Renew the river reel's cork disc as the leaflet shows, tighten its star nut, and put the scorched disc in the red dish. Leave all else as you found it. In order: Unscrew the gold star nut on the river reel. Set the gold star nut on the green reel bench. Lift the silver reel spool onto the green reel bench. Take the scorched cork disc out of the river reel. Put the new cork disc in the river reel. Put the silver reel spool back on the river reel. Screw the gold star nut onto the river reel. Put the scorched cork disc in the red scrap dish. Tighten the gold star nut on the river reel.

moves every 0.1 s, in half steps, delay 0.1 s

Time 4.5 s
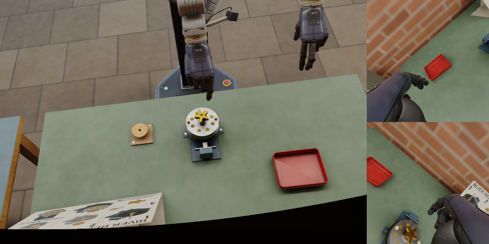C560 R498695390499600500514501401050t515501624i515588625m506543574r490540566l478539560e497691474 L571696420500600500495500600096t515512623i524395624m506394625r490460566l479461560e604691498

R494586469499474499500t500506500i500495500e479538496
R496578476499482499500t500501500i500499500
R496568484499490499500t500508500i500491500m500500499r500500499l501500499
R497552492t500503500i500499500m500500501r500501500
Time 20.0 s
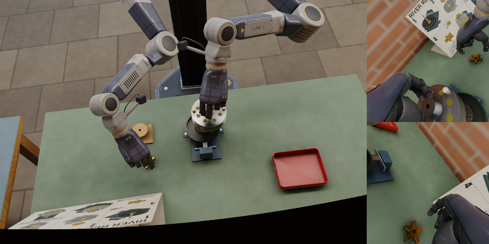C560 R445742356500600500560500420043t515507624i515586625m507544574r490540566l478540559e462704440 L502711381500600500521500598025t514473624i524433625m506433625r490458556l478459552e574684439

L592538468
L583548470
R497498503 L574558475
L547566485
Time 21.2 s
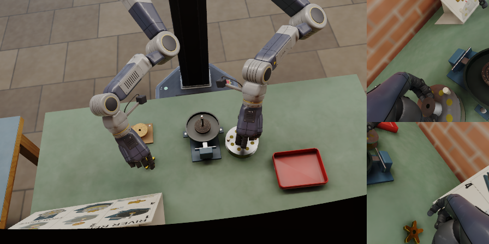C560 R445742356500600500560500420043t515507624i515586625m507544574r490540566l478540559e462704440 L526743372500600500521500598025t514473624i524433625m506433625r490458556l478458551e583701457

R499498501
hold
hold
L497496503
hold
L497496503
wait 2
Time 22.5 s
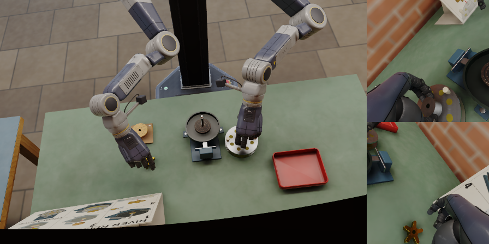C560 R445742356500600500560500420052t515502625i517593626m507544588r490540566l478540559e462704440 L526743373500600500521500598025t515473624i524433625m506433625r490457555l478458551e583701457

Rt500488498i506510498m498553528
Rm503535508
Rm502518500
hold
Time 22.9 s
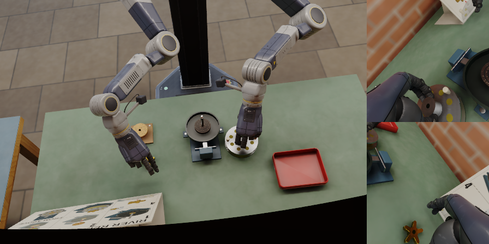C560 R445742356500600500560500420096t515488623i524604625m505600625r490540566l478540559e462704440 L526743372500600500521500598025t515473624i524433625m506433625r490457555l478458551e583701457

Rm501505500 Li498510497
hold
hold
Lt501492498i499505499m500503499
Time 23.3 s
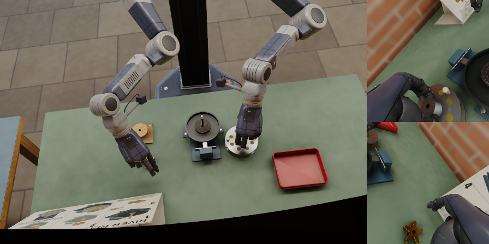C560 R445742356500600500560500420096t515488623i524604625m506606625r490540566l478540559e462704440 L526743372500600500521500598025t515473624i524433625m506433625r490457555l478458551e583701457

Lt500499500i501500500m500501500
Lt500501500i500498500m500498500
Lt500502500i500497500m500497500
Lt500503500i500496500m500496500
Lt500503500m500496500
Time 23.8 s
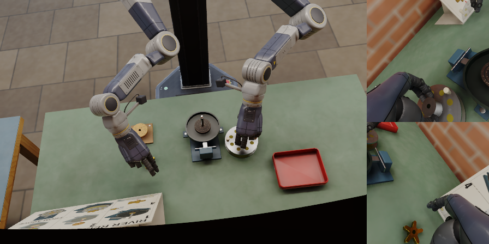C560 R445742356500600500560500420096t515488623i524604625m506606625r490540566l478540559e462704440 L526742373500600500521500598029t515475624i524431625m506431625r490457555l478458551e583701457

Li500497500r500501502l500501501
Lt500502500r500503503l501503503
Lr500500505l501503504
Lm500499500r500501504l500500504
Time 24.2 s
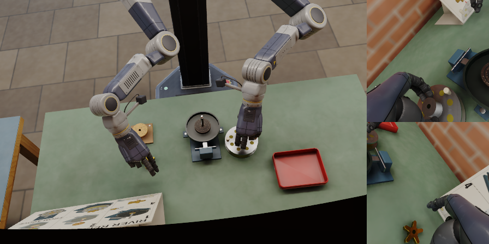C560 R445742356500600500560500420096t515488623i524604625m506606625r490540566l478540559e462704440 L526742372500600500521500598036t515478624i524427626m506428625r490459557l478459552e583701457

R497498511500502500500t500513501i500492500m500492500 L500490503r500500507l500500503
R493496524500506500500t500517501i500489500m500488500 L500474503r500501505
R489496545500514500500t500515501i500489500m500488500e523518528 L492452506t501509500i500492500m500492500r500500504l501500502
R483496565500520500500t500505500i500490500m500488500e531526542 L477432511t501514500i500487500m500486500r500500502
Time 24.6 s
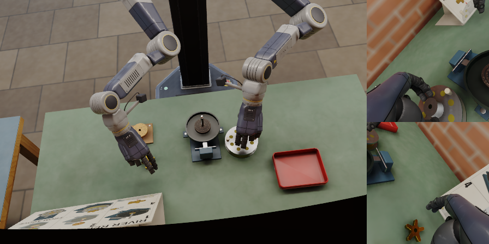C560 R444742358500600500559500419085t515498624i524596626m506600625r490540566l478540559e463705442 L526740373500600500521500598037t514479624i524427626m506427625r490460564l478460556e584700457

R480494579500524500500t500504500i500495500m500495500e530532555 L458428517i500488500l500500502
R477494588500526500500i500495500m500495500e527534561 L435436525t500508500
R476496586500526500500t500504500i500501500m500499500 L419448532
R477502576503526500500t500509500i500497500m500496500r500500499l501500499 L412458534l501500501e462476453
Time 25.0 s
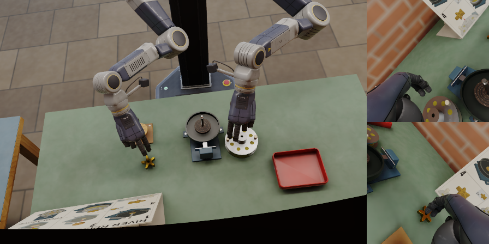C560 R440741374500600499544499410068t515506624i524587625m506590625r490540566l478540559e470712454 L517726376500600500521500598063t515492624i524414626m506413625r490460566l478460558e582694450

R484508555503520500500t500503500i500498500m500499500r500501500l500499500 L411470532e456476453
R491518534t500509500i500494500m500495500r500500498l500500499 L411486535e449486457
R494518517t500496500i500501500m500499500r500500501l500500501 L429516528l500501501
L462554515
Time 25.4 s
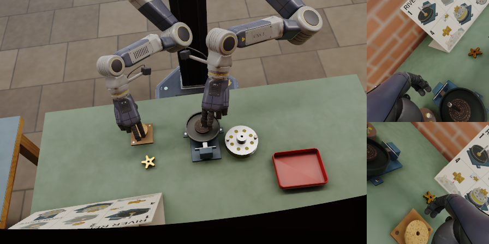C560 R437743386500600500531500405059t515512624i524585625m506587625r490540566l478539559e472718465 L498720383500600500521500598065t515494624i524414626m506413625r490460566l479460559e573690441

R500502503r500500501 L487578507
Ri500501500 L499582504e500538523
L501570501e501528518
L500550503
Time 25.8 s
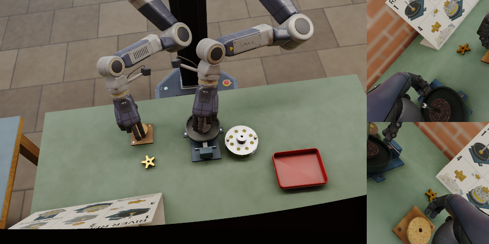C560 R437744387500600500531500405064t515508624i524586625m506586625r490540566l479539560e471718465 L493734385500600500521500598065t515494624i524414626m506413625r490460566l478461560e570697443

L499530501
hold
hold
hold
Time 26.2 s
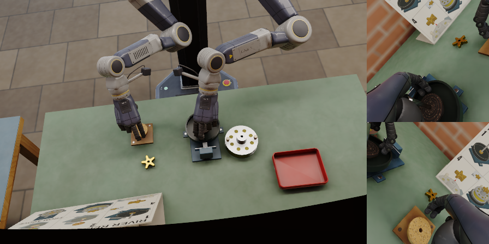C560 R437744387500600500531500405064t515508624i524587625m506586625r490540566l479539560e471718465 L493742385500600500521500598065t515494624i524414626m506413625r490460566l478461560e569701445

hold
hold
R501500501
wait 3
R499510501
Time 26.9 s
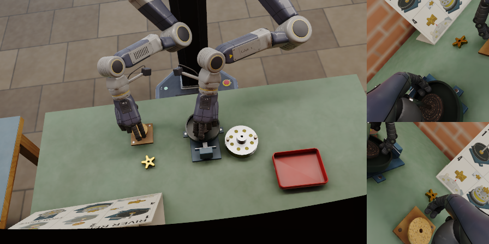C560 R437744387500600500531500405064t515508624i524587625m506586625r490540566l479539560e471718465 L493742385500600500521500598065t515494624i524414626m506413625r490460566l478461560e569701445

R499520501
R500524503
R501520501
R499512501
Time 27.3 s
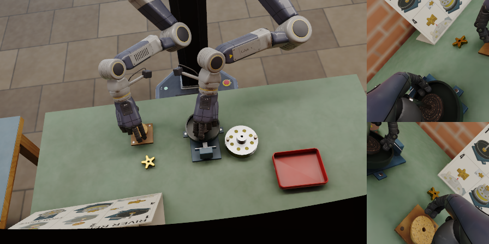C560 R437748387500600500531500405064t515508624i524587625m506586625r490540566l479539560e471720467 L493742385500600500521500598065t515494624i524414626m506413625r490460566l478461560e569701445

hold
hold
Rt500505500i500496500m500496500 Lt500495500i500504500m500504500
Rt500512500i500488500m500488500 Lt500487500i500511500m500512500
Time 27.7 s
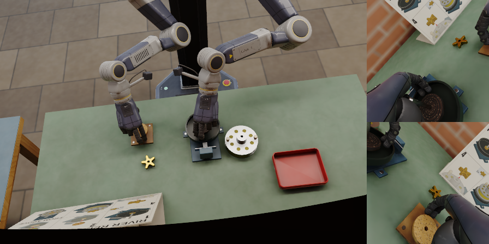C560 R437749387500600500531500405064t515508624i524586625m506586625r490540566l479539560e470720468 L493742385500600500521500598065t515494624i524414626m506413625r490460566l478461560e569701445

Rt500512500m500488500 Li500511500
Rt500501500i500499500m500499500 Lt500499500i500503500m500504500
Rt500508499i500499500m500499499r500500498l500500499 Lt500496500r500500499l500500499
Rt501516498i499496499m500495498r500500497l500500497 L500500503t501488499i499503499m500503499r500500497l501500497
Rt501519497i499492499m500492498l501500497 L500496503t501481497i499507499m500507498
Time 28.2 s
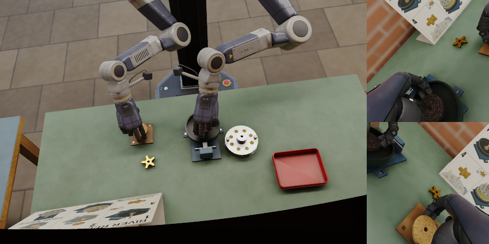C560 R437749387500600500531500405052t515513625i524580626m506580626r490540566l479539560e470720468 L493742385500600500521500598052t515487624i524421626m506420625r490460566l478461560e569701445

Rm500491498r500500497 L500480503t501483497i499508499r500500497l501499497
Rt501519497i499489499m500488498r500500497l501501498 L500460500t500482497i499511499m500511498r500500497l501499497
Rl501500498 L500438500
R500496503r500500497l500500498 L500422503t500482497r500500497l500500498e500460477
